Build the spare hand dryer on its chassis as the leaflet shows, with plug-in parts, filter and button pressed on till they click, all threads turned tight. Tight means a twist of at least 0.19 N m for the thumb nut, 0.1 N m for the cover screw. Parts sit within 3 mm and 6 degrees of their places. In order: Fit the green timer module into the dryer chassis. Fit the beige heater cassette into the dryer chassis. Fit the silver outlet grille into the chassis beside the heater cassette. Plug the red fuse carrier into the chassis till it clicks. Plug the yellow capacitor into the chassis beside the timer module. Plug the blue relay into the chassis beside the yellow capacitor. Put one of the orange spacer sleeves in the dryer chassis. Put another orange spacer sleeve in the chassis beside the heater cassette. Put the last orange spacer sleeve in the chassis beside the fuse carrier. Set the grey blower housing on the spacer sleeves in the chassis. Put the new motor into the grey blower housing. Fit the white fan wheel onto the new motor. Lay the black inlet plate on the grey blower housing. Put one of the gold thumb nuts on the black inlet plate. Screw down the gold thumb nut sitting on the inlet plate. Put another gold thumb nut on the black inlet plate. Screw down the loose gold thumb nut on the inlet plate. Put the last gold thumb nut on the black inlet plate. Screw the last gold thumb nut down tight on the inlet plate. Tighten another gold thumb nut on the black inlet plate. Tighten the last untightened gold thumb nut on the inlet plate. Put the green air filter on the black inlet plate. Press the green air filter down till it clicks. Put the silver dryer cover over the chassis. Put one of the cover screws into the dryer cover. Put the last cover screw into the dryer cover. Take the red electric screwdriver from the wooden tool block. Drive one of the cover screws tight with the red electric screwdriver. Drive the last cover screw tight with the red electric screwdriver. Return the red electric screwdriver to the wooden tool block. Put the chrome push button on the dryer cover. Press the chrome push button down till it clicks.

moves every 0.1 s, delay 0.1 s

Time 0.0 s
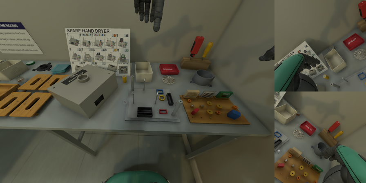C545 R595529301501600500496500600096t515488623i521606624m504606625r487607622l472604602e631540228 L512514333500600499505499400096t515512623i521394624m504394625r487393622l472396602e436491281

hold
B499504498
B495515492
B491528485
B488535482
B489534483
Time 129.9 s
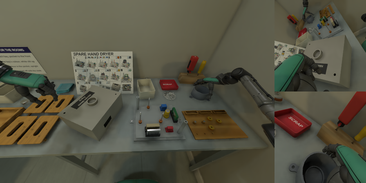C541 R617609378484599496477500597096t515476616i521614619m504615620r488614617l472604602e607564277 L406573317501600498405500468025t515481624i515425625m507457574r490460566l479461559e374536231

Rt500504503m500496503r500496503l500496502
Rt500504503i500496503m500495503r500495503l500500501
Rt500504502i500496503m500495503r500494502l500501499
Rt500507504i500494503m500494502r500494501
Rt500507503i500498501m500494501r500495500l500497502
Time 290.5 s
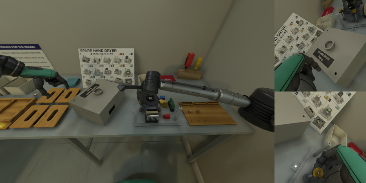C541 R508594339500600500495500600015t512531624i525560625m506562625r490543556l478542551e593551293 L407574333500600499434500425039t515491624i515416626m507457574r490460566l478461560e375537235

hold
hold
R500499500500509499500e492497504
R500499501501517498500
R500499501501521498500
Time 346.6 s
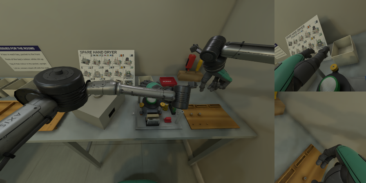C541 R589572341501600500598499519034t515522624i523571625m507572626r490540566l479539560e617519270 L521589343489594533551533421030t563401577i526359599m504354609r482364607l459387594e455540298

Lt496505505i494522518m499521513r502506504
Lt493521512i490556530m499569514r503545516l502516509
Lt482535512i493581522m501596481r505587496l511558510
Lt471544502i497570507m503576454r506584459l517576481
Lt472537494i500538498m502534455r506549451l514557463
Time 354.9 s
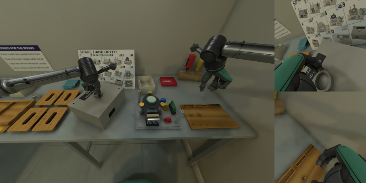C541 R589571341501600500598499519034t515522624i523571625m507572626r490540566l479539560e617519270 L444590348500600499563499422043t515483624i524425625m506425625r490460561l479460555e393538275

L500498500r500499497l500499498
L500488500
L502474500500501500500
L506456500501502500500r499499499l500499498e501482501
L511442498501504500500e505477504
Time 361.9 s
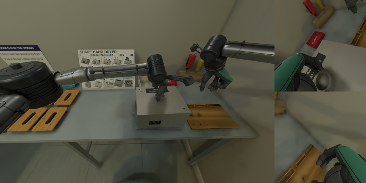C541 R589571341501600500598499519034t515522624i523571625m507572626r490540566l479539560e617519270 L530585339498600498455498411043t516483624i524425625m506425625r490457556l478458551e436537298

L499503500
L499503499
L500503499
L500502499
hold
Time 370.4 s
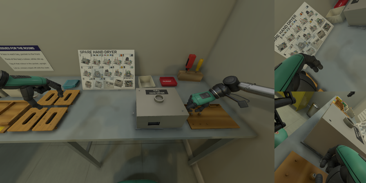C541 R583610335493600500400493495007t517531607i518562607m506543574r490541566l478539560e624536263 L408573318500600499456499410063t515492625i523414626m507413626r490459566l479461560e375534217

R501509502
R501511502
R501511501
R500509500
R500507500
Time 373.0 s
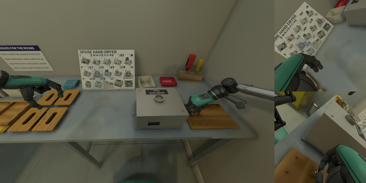C541 R584612336493600501400494496000t517535606i519555608m507545566r490541559l478541553e623538264 L408573318500600499456499410063t515492625i523414626m506413626r490459566l479461560e375534217

R495470502
R489460504
R479453506e499485501
R470453509
R461459512
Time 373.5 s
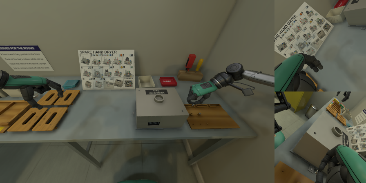C541 R577593338494600501400494496000t517535607i519555608m507545566r490541559l478541553e624533262 L408573318500600499456499410063t515492625i523414626m506413626r490459566l479461560e374535217

R454468514500500500500
R450475516
R447482516e480487528
R445488516e476487529
R445493517e473491530
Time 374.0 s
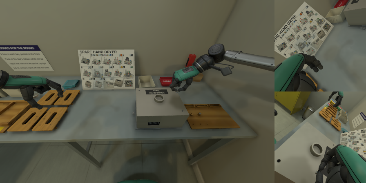C541 R551579345494600501400494496000t517535607i519555608m507545566r490541559l478541553e616526274 L408573318500600499456499410063t515492625i523414626m506413626r490459566l479461560e374534217

R444498517e470495530
R444503516e466497531
R445506516e465500528
R447511516e462502527
R448515516
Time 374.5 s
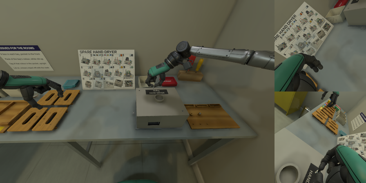C541 R522579354494600501400494496000t517535607i519555608m507545566r490541559l478541553e599523290 L408573318500600499456499410063t515492625i523414626m507413626r490459566l479461560e375534217

R457518513
R472518509
R487514505
R496507501
hold
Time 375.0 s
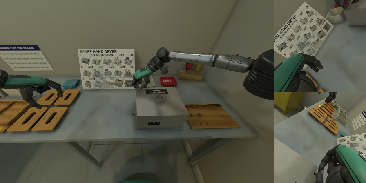C541 R505587359494600501400494496000t517535607i519555608m507545566r490541559l478541553e583528298 L408573318500600499456499410063t515492625i523414626m506413626r490459566l479461560e375534217

R501500500
hold
R500500500501500499500
R500500500502500498500
R500499500502500497500
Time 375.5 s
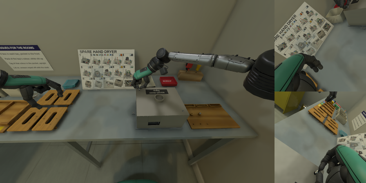C541 R505587359495600503400495496000t517535607i519555608m507545566r490541559l478541553e583527298 L408573318500600499456499410063t515492625i523414626m507413626r490459566l479461560e375534217

R500499500503500497500
R500500500503500497500
R500502500502500498500
R500504500
R500504500
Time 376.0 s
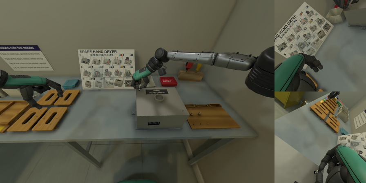C541 R505588359499600507400500496000t517535607i519555608m507545566r490541559l478541553e583526298 L408573318500600499456499410063t515492625i523414626m506413626r490459566l479461560e375534217

R500503500
hold
Ri500497499
Rm500500501r499500501l501500501
hold
Rm500499502
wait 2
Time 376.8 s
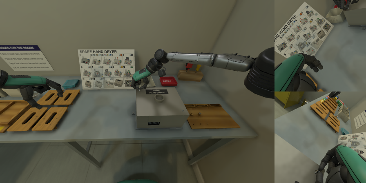C541 R505589359499600506400500496000t517535606i519555608m507544568r490541560l479541554e583526299 L408573318500600499456499410063t515492625i523414626m506413626r490459566l479461560e375534217

R501501499
Re499496500
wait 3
R500502500t500501499i500498499
Rt500499500i500499500
Ri500501500
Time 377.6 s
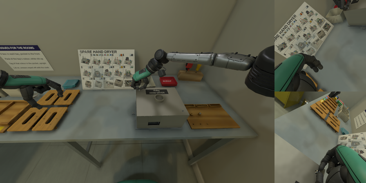C541 R505589359499600506400499496000t517535606i519555608m507543568r490541560l479541554e582526299 L408573318500600499456499410063t515492625i523414626m506413626r490459566l479461560e375534217

Rt500498500i500502500
Rt500497500i499503500
R502500499t500497500i499504500
R508493498t500497500i499507500m500500502r500500502l500500502
R517486495t500499500i499505500r500499504l500498503
R532485491m500500505r500499505
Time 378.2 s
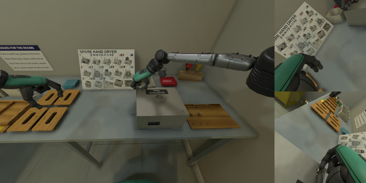C541 R507588359499600507400500496007t517531606i518562608m507543569r490541561l479541555e586524297 L408573318500600499456499410063t515492625i523414626m506413626r490459566l479461560e375534217

R545487488499500501500l501499503e535495481
R553490487m500500504l500500502e538498477
R555493486499500501500r500500502e537499474
R556497485498500501500l500500501e535503473 Le499502501
R556499485e531505473
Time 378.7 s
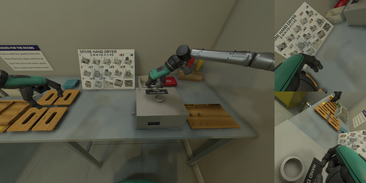C541 R533583352498600506400498496007t517531606i518563608m507543574r490540566l478539559e606524284 L408573318500600499456499410063t515492625i523414626m507413626r490459566l479461560e374535217

R556503485498499501500e528508473
R556503486e525509473
R555506486e522508473
R555509486498500500500e518508476
R554512486498500501500e515509478
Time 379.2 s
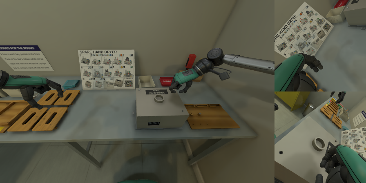C541 R559584345496600504400496495007t517531606i518563608m507543574r490540566l478539559e617527272 L408573318500600499456499410063t515492625i523414626m506413626r490459566l479461560e374535217

R553517486e513511480
R551521487499500500500e510510483
R548528487499500500500e507509488
R540535490499500501500
R531540492
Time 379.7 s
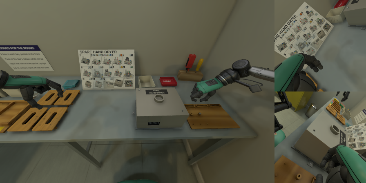C541 R589596338494600502400494496007t517531606i518563608m507543574r490540566l478539559e624534261 L408573318500600499456499410063t515492625i523414626m506413626r490459566l479461560e374535217

R518535495
R508526498
R502513499
R500504500
hold
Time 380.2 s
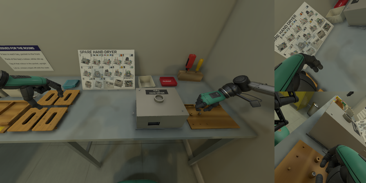C541 R596610336493600501400493496007t517531606i518563608m507543574r490540566l478539559e624537262 L408573318500600499456499410063t515492625i523414626m507413626r490459566l479461560e374535217

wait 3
R500500499
R499506499
R499512499499500500500
R499514500
R500511500
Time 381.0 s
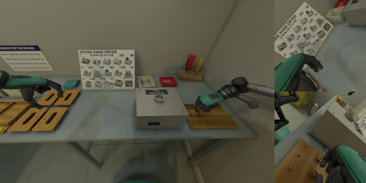C541 R596613336493600501400493495007t517531606i518563608m507543574r490540566l478539559e623538263 L408573318500600499456499410063t515492625i523414626m506413626r490459566l479461560e375535218

R500506500
hold
hold
hold
Rt501505501i501495500
hold
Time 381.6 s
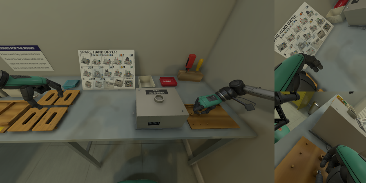C541 R596616336493600500400493496007t517531606i518563608m507543574r490540566l478539559e623539264 L408573318500600499456499410063t515492625i523414626m506413626r490459566l479461560e375535217

Ri501495500
Rt500502500i501495500
Rt500496499i501495500
Rt500496499i500495499
Rt500500499i500499499
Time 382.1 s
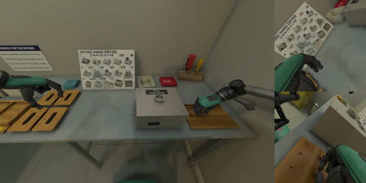C541 R596616336493600500400493496001t518533606i519554608m507543574r490540566l478539559e623539264 L408573318500600499456499410063t515492625i523414626m506413626r490459566l479461560e375535217

Rt500505498i500498498m500500497r500500497l501500498
hold
Ri500497499m500500497r500500497l501500497
Rt500503499m500500497r500500497
Ri501496498m500500497l500500498
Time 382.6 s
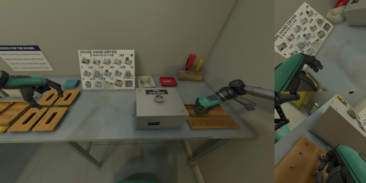C541 R596616336493600500400493496000t518534606i519555608m507543571r490540563l479539556e623539264 L408573318500600499456499410063t515492625i523414626m507413626r490459566l479461560e375535217

Rm500500497r500500497l500501498
R500497500m500500497
R500492500
R499487500m500501498r500501498l500501499
R498484499
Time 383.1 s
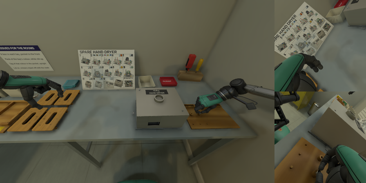C541 R596613336493600500400493495000t517534606i519555608m507544566r490540560l479540554e623538263 L408573318500600499456499410063t515492625i523414626m506413626r490459566l479461560e374535217

R493477498
R486467495
R476458492e506489486
R466456488e506490485
R457459484e505493487
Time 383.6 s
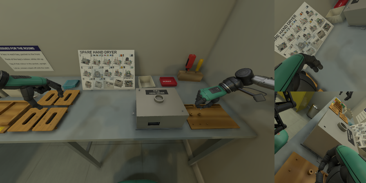C541 R588598333494600501400494496000t517534606i519555608m507545566r490541559l478541553e626535258 L408574318500600499456499410063t515492625i523414626m507413626r490459566l479461560e374535217

R452466482e504495490
R448473482
R446483480
R455496483
R473510489
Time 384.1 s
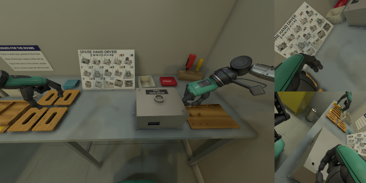C541 R562583323494600501400494496000t517534606i519555608m507545566r490541559l478541553e627532254 L408573318500600499456499410063t515492625i523414626m506413626r490459566l479461560e375535217

R488515495
R497509499
hold
hold
hold
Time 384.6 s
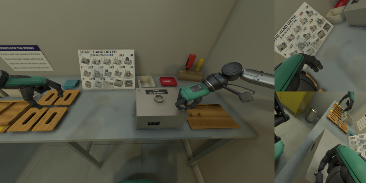C541 R557588321494600501400494496000t517534606i519555608m507545566r490541559l478541553e627532255 L408573318500600499456499410063t515492625i523414626m506413626r490459566l479461560e374535217

R500500500501500499500
R499500500502500497500
R499500500502500496500
R499500500502500497500
R500501500501500498500
R500502500
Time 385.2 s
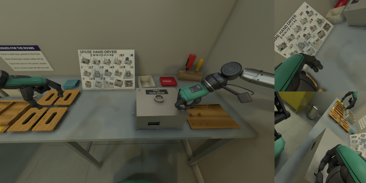C541 R557588322498600503400498496000t517534606i519555608m507545566r490541559l478541553e627532255 L408573318500600499456499410063t515492625i523414626m506413626r490459566l479461560e375535217

R500504500
R500504500
hold
hold
hold
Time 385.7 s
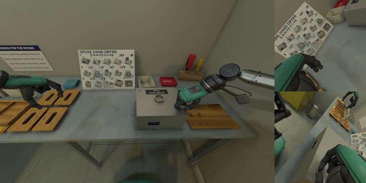C541 R557589322499600503400499496000t517534606i519555608m507545566r490541559l478541553e627532256 L408573318500600499456499410063t515492625i523414626m506413626r490459566l479461560e375535217

hold
hold
R500500500t501502499i500497498m500500501r500501500
R500501500r500501501l501500501
Rm500499502
Rr500500501
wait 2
R500501499t500501500i500499500
Rt500500501i500499500
Rt500499500i500501500
Rt500498500i500502500
R500501500t500497500i499503500
R501500501500501500500t500496500i499504500
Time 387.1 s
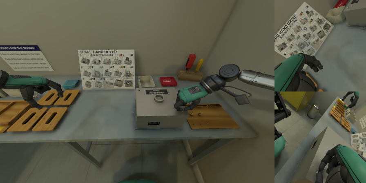C541 R557590321499600503400499496002t518533606i519556608m507544568r490541560l479541554e627532256 L408573318500600499456499410063t515492625i523414626m506413626r490459566l479461560e375535217

R506494506500505500500i499506500m500500502r500500502l500500502
R512487512500510500500t500499500r500498503
R520482521500518500500t500501500m499500505r500499505
R528480528500524500500r500499503l500500502
R532479532500528500500i500501500m500500502r500500502
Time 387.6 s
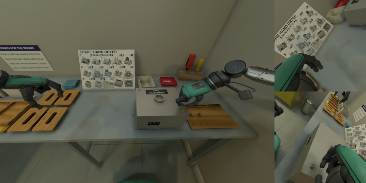C541 R563584328500600503401499516007t518530606i518562608m506543571r490540564l479541556e628532253 L408573318500600499456499410063t515492625i523414626m506413626r490459566l479461560e375535217

R532479534500529500500m500500502r500500501
R533481535499529499500r500500501l500499501e500494501
R533481535499529499500e498492504
R533481535500530500500e498491505 Le501498500
R533482535500530500500l500499501
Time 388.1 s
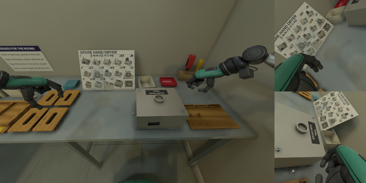C541 R579575345501600502420500560007t518531606i518563608m506543574r490540566l478540558e627531253 L408574318500600499456499410063t515492625i523414626m506413626r490459566l479461560e375535218

R533482535500530499500
R533483535500530499500
R533482535500530499500l501500501
R533482535500529499500e489486518
R533483534501529499500e487484521
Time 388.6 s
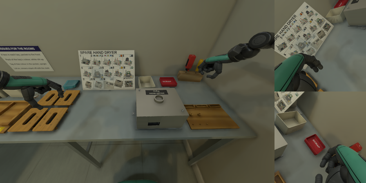C541 R599565365501600500469500595007t518531606i518563608m506543574r490540566l479539559e623524262 L408574318500600499456499410063t515492625i523414626m507413626r490459566l479461560e374535218

R531485532500527499500e484483522
R524487526500522499500e485488520
R516491518500515499500e488492515
R508496509500508499500
hold
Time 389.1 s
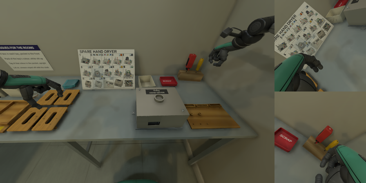C541 R611557378501600499508501600007t518531606i518563608m506543574r490540566l479539560e616518270 L408573318500600499456499410063t515492625i523414626m506413626r490459566l479461560e375535217

hold
hold
hold
B504500500
B510500500
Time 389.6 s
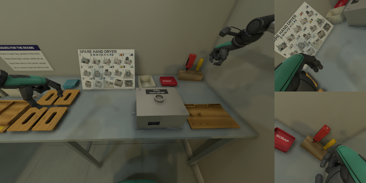C541 R611557378501600500509500600007t518531606i518563608m506543574r490540566l479539560e616518271 L408573318500600499456499410063t515492625i523414626m506413626r490459566l479461560e375535218

B517500499
B524500499
R501502503 B530500499
B534501500
R500500501 B537501499
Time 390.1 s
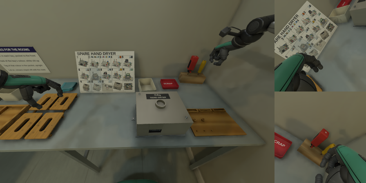C541 R612557378501600500509500600007t518531606i518563608m506543574r490540566l479539560e616518269 L408573318500600499456499410063t515492625i523414626m506413626r490459566l479461560e375535215

B539500499
B540500499
B539500499
B537500499
B533500499
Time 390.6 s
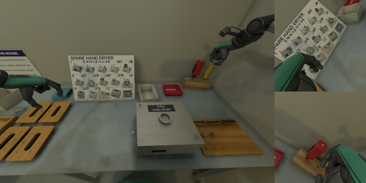C541 R612557378501600499509500600007t518531606i518563608m506543574r490540566l479539560e616518268 L408573318500600499456499410063t515492625i523414626m506413626r490459566l479461560e375535215

B529501499
B523501499
B517500500
B510500500
hold
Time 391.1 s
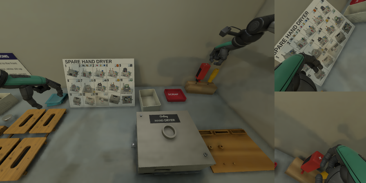C541 R612557378501600499509501600007t518531606i518563608m506543574r490540566l479539560e616518270 L408573318500600499456499410063t515492625i523414626m506413626r490459566l479461560e375535217

hold
hold
hold
hold
hold
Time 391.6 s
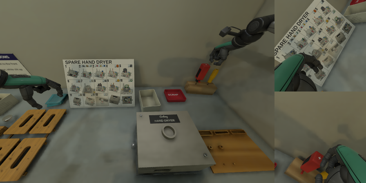C541 R612557378501600500509500600007t518531606i518563608m506543574r490540566l479539560e616518271 L408573318500600499456499410063t515492625i523414626m507413626r490459566l479461560e375535217

Rt500498503i499502504m500500503
Rt500489512i498514514m499501516r500499510l500499503
Rt501473518i500529517m498518539r498507535l501497519
Rt500465513i501535510m498551546r496537553l498517543
Rt498470505i502526502m499556534r496563543l493552543
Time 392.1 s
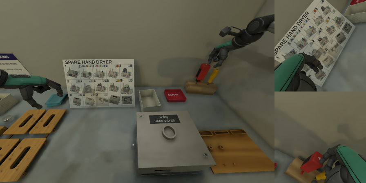C541 R612557378501600500509500600041t518513622i516586625m505550604r490540590l480536572e616518271 L408573318500600499456499410063t515492625i523414626m506413626r490459566l479461560e375535217

Rt497483499i504511499m500543512r498551521l490563523
Rt498492498i504505499m500521500r501533502l494547499
Rt499497499r501514498l500518494
Rl501508496
hold
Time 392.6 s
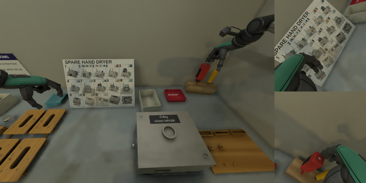C541 R612557378501600500509500600096t515488623i521606624m504606625r487605622l472599605e616518271 L408573318500600499456499410063t515492625i523414626m506413626r490459566l479461560e375535217

hold
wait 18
R500500501t500507501i500494501m500497500r500498500l500498501
R500500503t500513501i500488501m500492500r500492500l500494503
R500500504t500516501i500485501m500488500r500488500l500490505
R499500505t500513500i500487500m500488500r500488500l500489504
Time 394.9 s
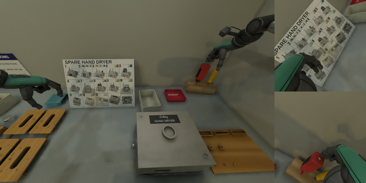C541 R612557379501600500509500600086t515497624i521597625m504601625r487601622l472597606e616518272 L408573318500600499456499410063t515492625i523414626m507413626r490459566l479461560e375535217

R500500506t500506500i500495500m500488500r500488500l500495502
R500500507t500505500i500495500m500495500r500495500l500497501
R500501509m500495500r500495500l500497500
R500501510t500504500i500498500m500500501r500496500
R500501510t500508500i500497500m500498500
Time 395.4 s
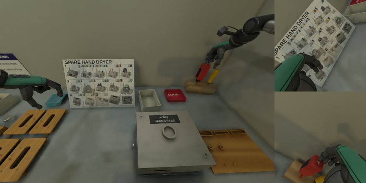C541 R611557382501600499509500600064t515508624i521586625m504588625r487589622l472589609e613518275 L408573318500600499456499410063t515492625i523414626m506413626r490459566l479461560e375535217

R500501511t500501500i500499500
R500501510t500498500m500497500
R500500510m500498500
R500501508
R500500507501500500500
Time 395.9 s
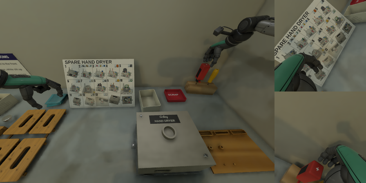C541 R611558388501600499509501600060t515510624i521584625m504585625r487585622l472587609e608518280 L408573318500600499456499410063t515492625i523414626m506413626r490459566l479461560e375535217

R500500506
R500500505
R501500504
R500500503
hold
